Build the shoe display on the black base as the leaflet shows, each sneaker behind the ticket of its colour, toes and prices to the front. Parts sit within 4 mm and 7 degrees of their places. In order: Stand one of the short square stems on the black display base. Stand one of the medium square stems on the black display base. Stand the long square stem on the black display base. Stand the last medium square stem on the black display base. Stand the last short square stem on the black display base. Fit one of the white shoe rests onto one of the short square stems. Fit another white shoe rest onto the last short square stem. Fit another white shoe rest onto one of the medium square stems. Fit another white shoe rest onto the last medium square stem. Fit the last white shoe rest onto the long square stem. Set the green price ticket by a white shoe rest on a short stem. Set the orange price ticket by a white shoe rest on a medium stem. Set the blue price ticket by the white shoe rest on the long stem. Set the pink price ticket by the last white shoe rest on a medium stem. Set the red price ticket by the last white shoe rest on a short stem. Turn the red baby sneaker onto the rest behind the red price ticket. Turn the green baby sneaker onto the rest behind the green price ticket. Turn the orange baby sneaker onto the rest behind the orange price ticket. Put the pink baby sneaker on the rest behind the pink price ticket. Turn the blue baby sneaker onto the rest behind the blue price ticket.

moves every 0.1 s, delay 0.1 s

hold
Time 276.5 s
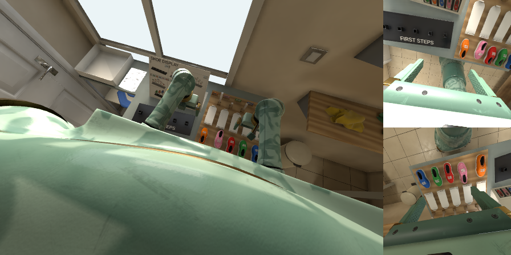C568 R567661311500600501406500535110e555606239 L492656336500600499594500465110e455607275 E520568

Re505500499
Re513500498
Re517500498
hold
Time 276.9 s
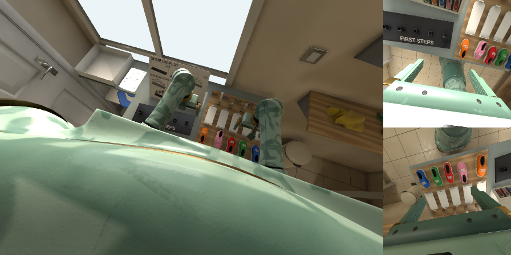C568 R567661311500600501406500535110e558606238 L492656336500600499594500465110e455607275 E520568

hold
hold
hold
B500501503
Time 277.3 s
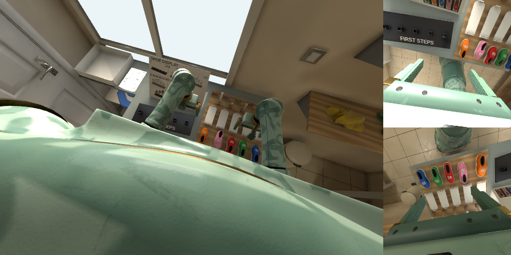C568 R567661311500600501406500535110e560606238 L492656336500600499594500465110e455607275 E520568

B500502511
B501503522
B501504532
B501506542
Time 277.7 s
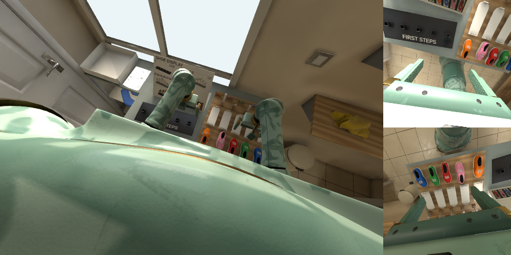C568 R567661311500600501406500535110e560606238 L492656336500600500594500465110e454607275 E520568

B501508551
B501509558
B501509565
B502510571
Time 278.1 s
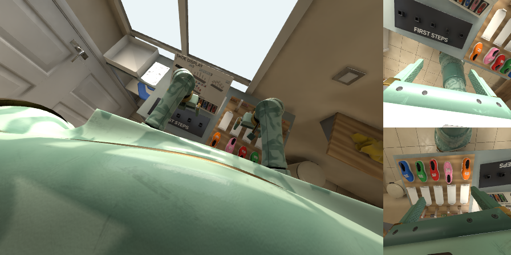C568 R567661311500600501406500535110e560606238 L492656336500600499594500465110e454607275 E520568

L500499499 B502511576
B501512578
B501512580
B502512580
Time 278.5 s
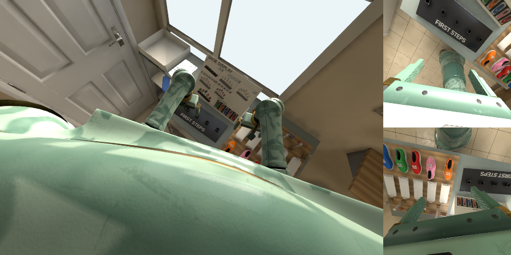C568 R567661311500600501406500535110e561606236 L492656336500600499594500465110e456607276 E520568

B502512579
B501512576
B501511571
B502510566
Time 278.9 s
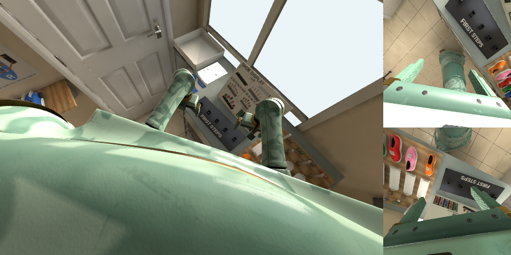C568 R567661311500600501406500535110e560606238 L492656336500600499594500465110e455607275 E520568

B502508560
B501507552
B501506542
B501505533
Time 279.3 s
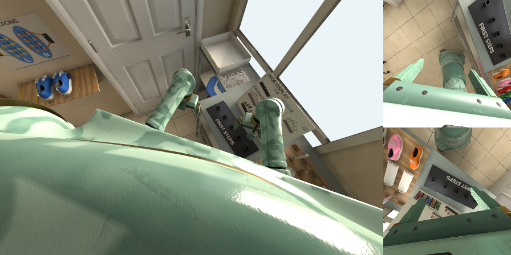C568 R567661311500600501406500535110e561606237 L492656336500600499594500465110e456607275 E520568

B500504523
B500502512
hold
hold
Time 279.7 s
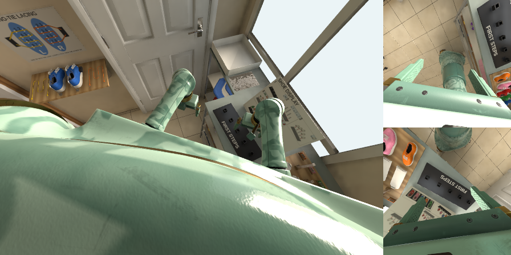C568 R568661311500600501406500535110e561606238 L492656336500600499594500465110e455607275 E520568

hold
hold
hold
hold
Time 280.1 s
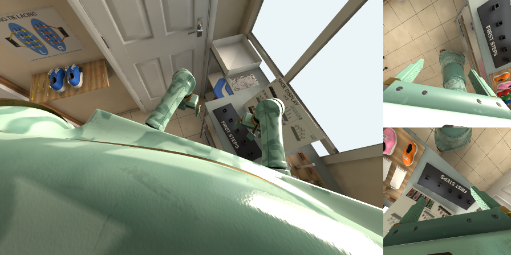C568 R567661311500600501406500535110e560606238 L492656336500600499594500465110e455607275 E520568

R502499501501500499500
R506498505502500497500
R511496511505500494500
R516494517508500491500
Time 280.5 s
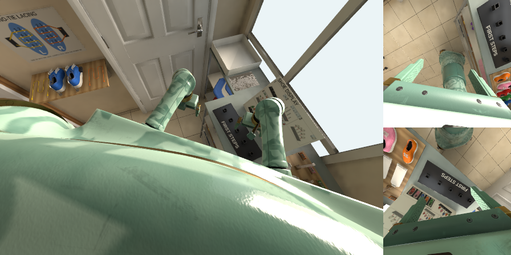C568 R569661313503600503406502535110e561606238 L492656336500600499594500465110e454607275 E520568

R520491522510499489500
R525487528513498486500e521497502
R529482533517497483500e527496501
R530477537520495482500e529494501
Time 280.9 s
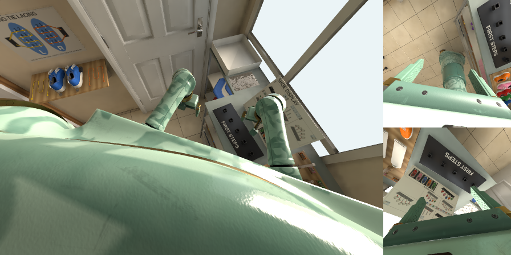C568 R577657321518597517407512535110e567605240 L492656336500600499594500465110e455607275 E520568

R528471541523491481500e531492501
R525466543525487479500e534490500
R518462542525483478500e536488499
R509460540525478479500e538486499
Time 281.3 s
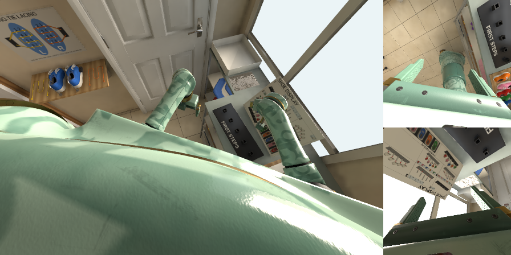C568 R590643341542573553409531529110e580602240 L492656336500600499594500465110e455607275 E520568

R498461534524472479500e539483496
R488466525521467479500e540479494
R480475513516464480500e541476493
R478485500511461480500e541473492
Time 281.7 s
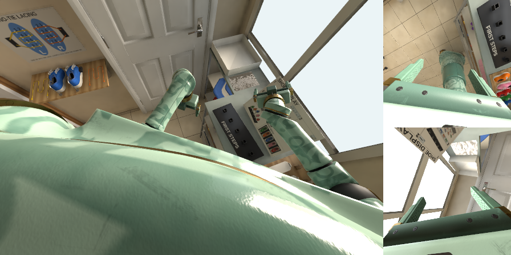C568 R588628354529539588416554504110e596595240 L492656336500600499594500465110e455607275 E520568

R483494489506460479500e541469490
R494501478501460477500e540465488
R506510468496462475500e538462486
R519519457490464475500e535460484
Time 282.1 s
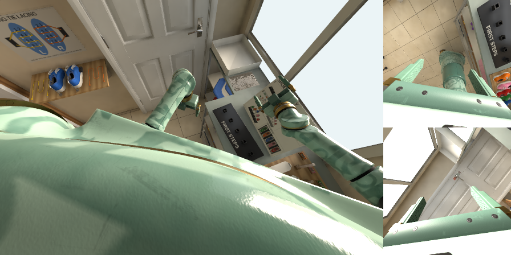C568 R582626350491530595441575471110e613582235 L492656336500600499594500465110e455607275 E520568

R532527446484468475500
R544531436479473475500e526462478
R554532428476478476500e521463476
R562530422473483478500e517465476
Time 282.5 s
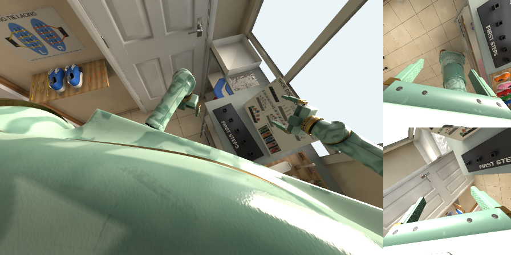C568 R598638324466562571499575434110e626565227 L492656336500600499594500465110e455607275 E520568

R565523420472488480500e513469475
R565517419473492481500
R561510422474495484500
R555504427476498486500
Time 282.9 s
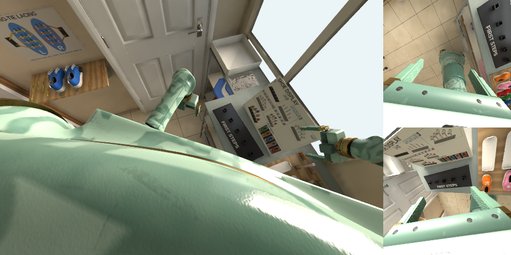C568 R622647294477589540527545415110e632552216 L492656336500600499594500465110e454607275 E520568

R548499434479500488500
R539497443482501490500
R530496454485501492500
R521495467489502494500
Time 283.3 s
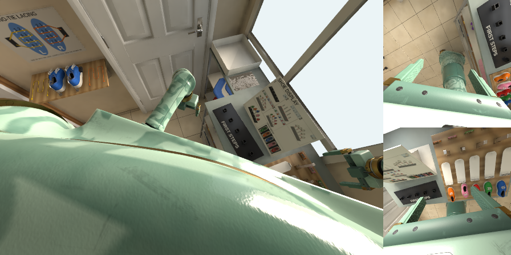C568 R644648263495600508533509406110e633544208 L492656336500600499594500465110e455607275 E520568

R512497480494501496500
R505499491497500498500
hold
hold
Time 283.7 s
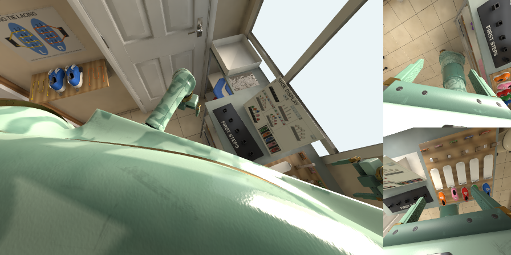C568 R648647256500600500532500405110e633542205 L492656336500600499594500465110e455607275 E520568

hold
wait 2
R500503499e500503500 L500504500e500504500
R500509500e500510499 L500510500e500510500
R500515500e499518498 L499515500e500516500
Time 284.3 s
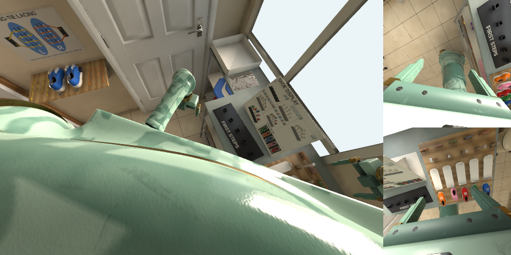C568 R648647256500600500532500405110e633542205 L492656336500600499594500465110e455606275 E520568

R499520500e499523498 L499520500e499519500
R500525500e499525500 L500525500e498520501
R500525500e499525501 L500525499e498520501
R500521500e500522499 L500521500e499520500
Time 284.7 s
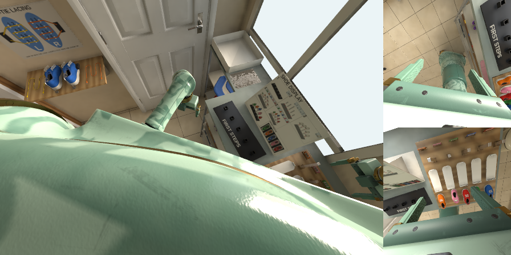C568 R648648256500600500532500405110e633543204 L492658336500600499594500465110e454606275 E520568

R499519500e500521499 L499519500e500520500
R499518500e500520498 L500518500e501520500
R500519500e500521499 L500519500e501520500
R500520499e500522499 L500520500e500520500
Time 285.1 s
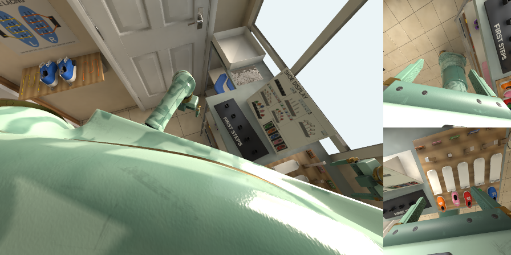C568 R648648256500600500532500405110e632545204 L492658335500600499594500465110e454607275 E520568

R500519500e500521499 L500520500e500520500
R499519500e500521499 L499520500e500520500
R499520499e500521499 L499520500e500521500
R500521500e500522499 L500520499e500521500
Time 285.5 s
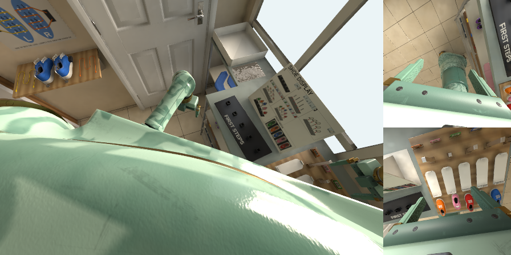C568 R648648255500600500532500405110e632544203 L492658335500600499594500465110e454606275 E520568

R500520500e500522499 L500519499e500521500
R500520500e500522499 L500520500e500521500
R500521499e500522499 L499521500e500521500
R500520500e500521499 L499520500e501521500
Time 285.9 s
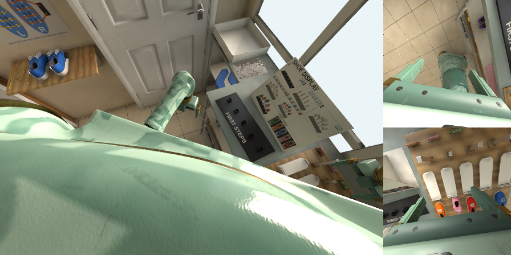C568 R648648255500600500532500405110e632545203 L492658335500600499594500465110e453606275 E520568

R499516500e500519497 L500516500e502521499
R500510500e500515496 L500511500e503518499
hold
hold
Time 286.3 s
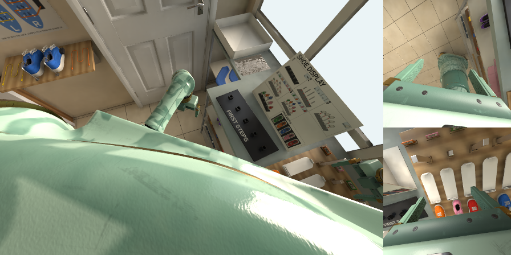C568 R648646255500600500532500405110e632545201 L491656335500600500594500465110e454607274 E520568

hold
R499501500
hold
hold
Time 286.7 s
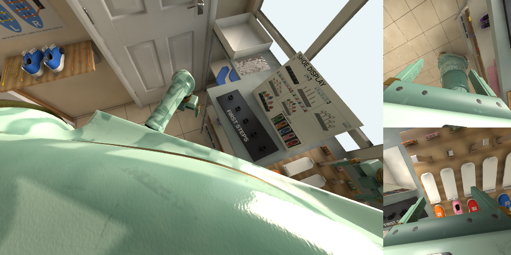C568 R648646255500600500532500405110e632545201 L491656335500600499594500465110e454607274 E520568

L500501499
L500502499
Re500502498 L500504500e500504500
L499505500e500507500
R500499500e500502497 L499506500e500508500
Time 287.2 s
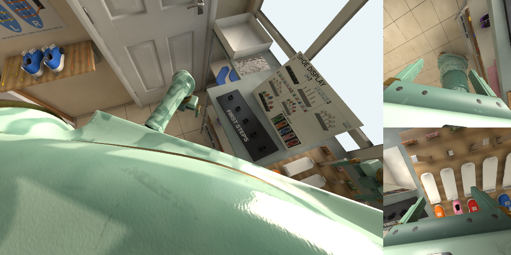C568 R648646255500600500532500405110e632546201 L492657334500600499594500465110e454608274 E520568

Re501502497 L500507500e500508500
Re501503497 L500509500e501509500
Re501503497 L500511500e500511500
Re500504496 L500512500e500513500
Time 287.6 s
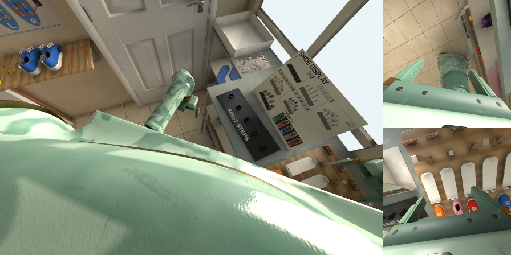C568 R648643254500600500532500405110e632543199 L491656334500600499594500465110e454608274 E520568

Re500505496 L500513500e500514500
Re500505496 L500514500e500515500
Re500506495 L500516500e500517500
Re500507495 L499517500e500518500
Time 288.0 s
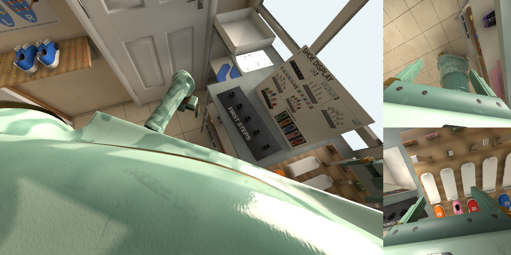C568 R648637254500600500532500405110e632540197 L491656334500600499594500465110e454608273 E520568

Re500507495 L500518499e501519499
R500499500e499507495 L500519499e501519499
Re499507495 L500519500e500520500
R500499500e499508495 L500520500e500521501
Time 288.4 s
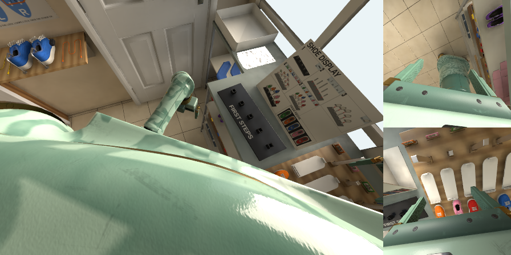C568 R647628253500600500532500405110e631534194 L491656333500600499594500465110e454608272 E520568

Re499509495 L499521500e500522500
Re498509495 L499522500e500522500
Re498509496 L500523500e500522500
Re498509496 L500523500e499522501
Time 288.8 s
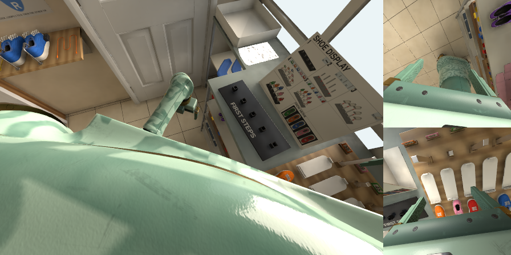C568 R647619251500600500532500405110e630528190 L490657331500600499594500465110e453608271 E520568

Re498509496 L500523500e499522501
Re497509496 L499523500e499522500
Re497509496 L499523499e499522500
Re497509497 L499522499e500522500
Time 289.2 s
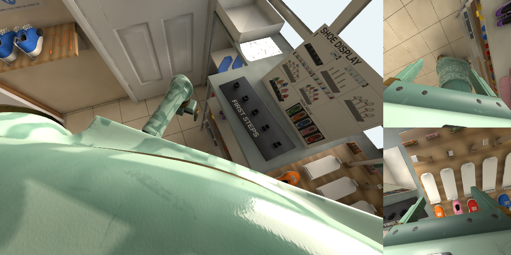C568 R646611250500600500532500405110e628524187 L490657330500600499594500465110e452609269 E520568

Re497510497 L500521500e500522500
Re496510497 L500521500e501522501
Re496510497 L500521500e501522500
Re496510498 L500520500e501522500
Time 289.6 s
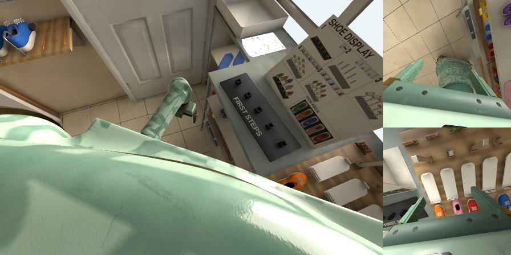C568 R645602247500600500532500405110e626519183 L489658327500600499594500465110e451610267 E520568

Re496509498 L500520500e500522501
Re495510498 L500521500e500522500
Re495510498 L499521500e500522500
Re495510499 L499521500e501522500
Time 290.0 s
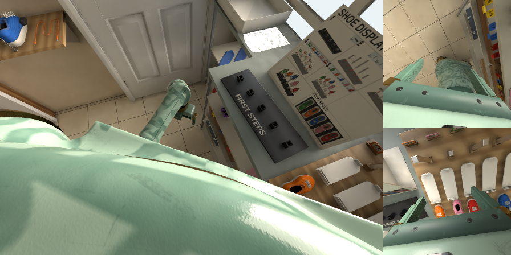C568 R644591244500600500532500405110e623512179 L488658324500600499594500465110e450609264 E520568

Re495510499 L500519500e501522500
R499500501e495510499 L500518499e502522500
Re494510500 L500517499e502521500
Re494510500 L500516500e503521500
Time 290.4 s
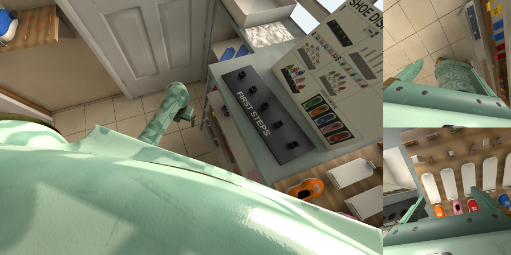C568 R643582241500600500532500405110e619507176 L487657321500600499594500465110e449609261 E520568

Re495509500 L500516500e502518500
Re495507500 L500514500e501515501
Re496506500 L500512500e500513501
Re496506500 L500511500e500512501
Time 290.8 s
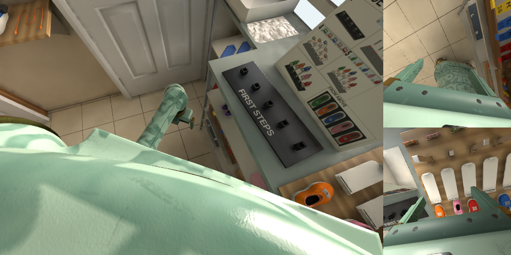C568 R642574239500600500532500405110e616503173 L485656318500600499594500465110e449609257 E520568

R500501500e497505500 L500510500e500510500
Re497504501 L500509500e500509500
L500507500e500507500
L499506500e500506500
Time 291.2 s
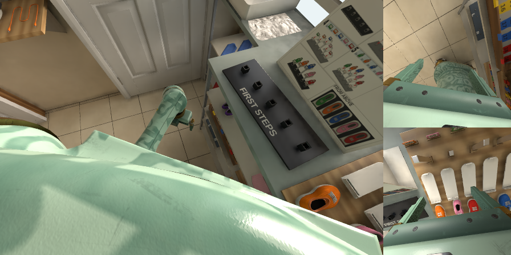C568 R641570237500600500532500405110e614501171 L485655317500600500594500465110e448610256 E520568

L499504500e500504500
L500503499e500503500
hold
hold
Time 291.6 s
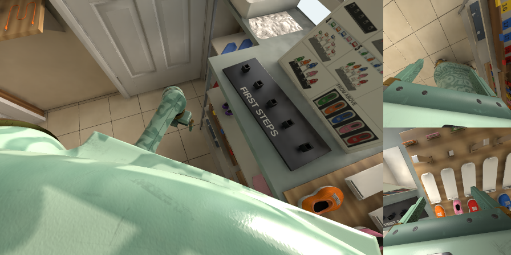C568 R641568236500600500532500405110e613499170 L484655316500600500594500465110e448609255 E520568

hold
E494498
E475493
E446486
E412477
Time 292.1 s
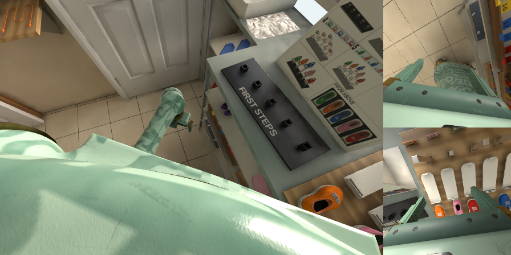C568 R641568240500600500535500406110e615500174 L482655315500600499595500468110e447609253 E518567

E383469
E362463
E351460
E353460
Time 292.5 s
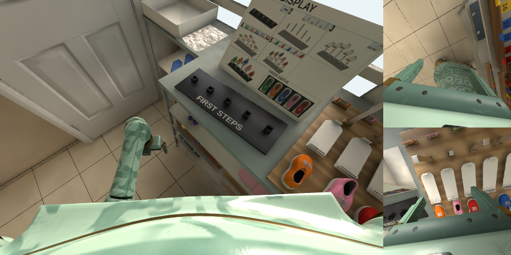C561 R626570298500600500572500430110e630501227 L450657298500600500599500511110e445611227 E493561

E366464
E390471
E423479
E457488
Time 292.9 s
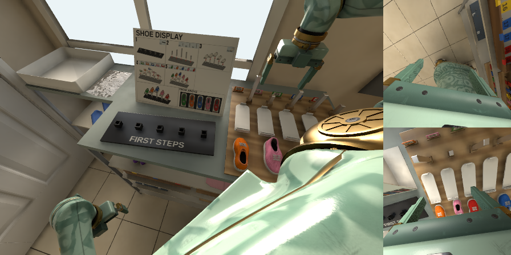C552 R575572351500600500597500477110e615504293 L424660261500600500579500561110e456614198 E462552

hold
hold
hold
hold
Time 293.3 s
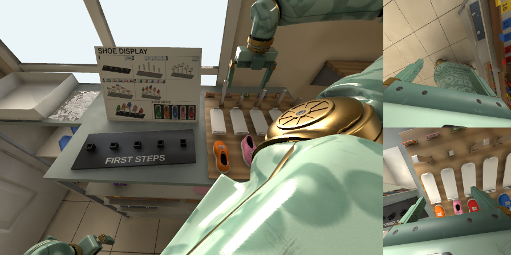C549 R549573363500600500600500497110e600505314 L420661244501600500565500576110e464615189 E450549

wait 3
R503499504e502505501
R508499512501500500500e505514503
R513499520502500500500e506522506
R516499526e505529510
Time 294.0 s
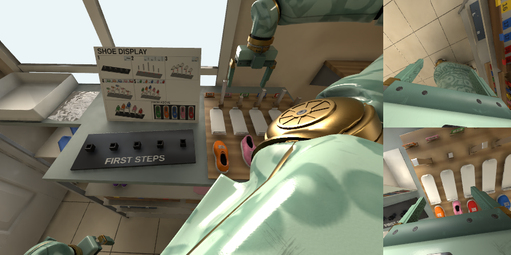C549 R550573366500600501600500497110e601508315 L420661244501600500565500576110e464615189 E450549

R516499529501500500500e502533514
R514500530e498535517
R511500527500500499500e495532517
R507499523499500499500e491526518
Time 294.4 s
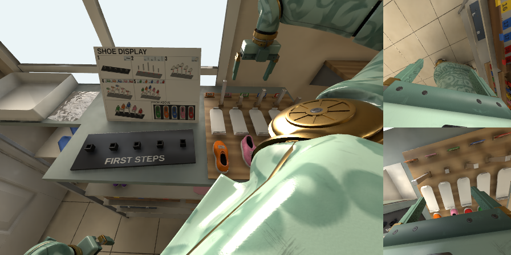C549 R557573378499600502600501497110e602521320 L420661244501600500565500576110e464615189 E450549

R503498517498500499500e489519517
R501499511e492512511
R500499505
hold
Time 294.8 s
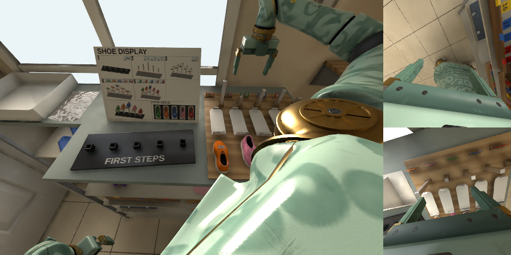C549 R559572386500600500600500497110e599530326 L420661244501600500565500576110e464615189 E450549

hold
R500500500
hold
R500503500500500500460
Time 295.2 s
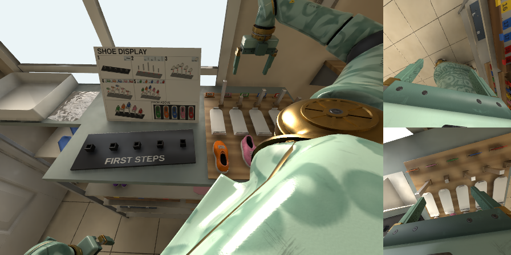C549 R559572386500600500600500497110e598530327 L420661244501600500565500576110e464615189 E450549

R500509500500500500460
R500519500500500500460
R500532500500500501474
R500538499
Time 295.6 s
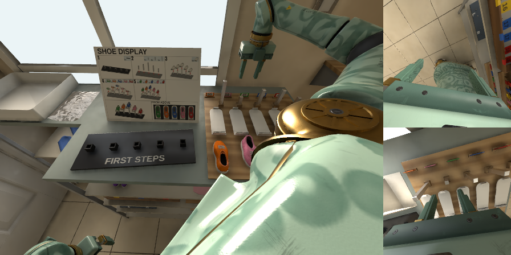C549 R558577386500600500600500497050e599530327 L420661244501600500565500576110e464615189 E450549

R500536499
R500528500
R500519500
R500510499
